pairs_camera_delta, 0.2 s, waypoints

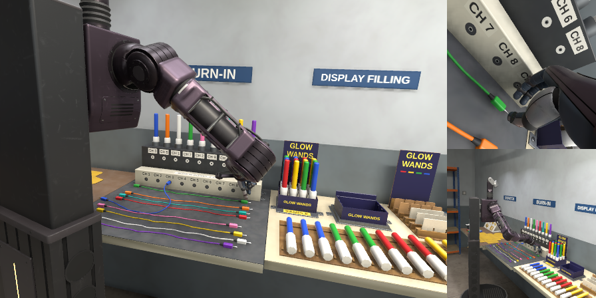R 94 181 992, 22 93 29, 24 -34 91, 19, tips 13 23 105, 20 56 105, 5 55 105, -8 34 56, -18 33 50. Base. Camera 421, 5 -98 -20

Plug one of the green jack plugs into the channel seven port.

position x=+1 y=+1 z=+1 grip=-1 thumb thumb_x=+0 thumb_y=+0 thumb_z=+0 index index_x=+0 index_y=-1 index_z=+0 middle middle_x=+0 middle_y=+0 middle_z=+0 ring ring_x=+0 ring_y=+0 ring_z=+0 little little_x=+0 little_y=+0 little_z=+0 | base forward=+0 left=+0 turn_left=+0.0
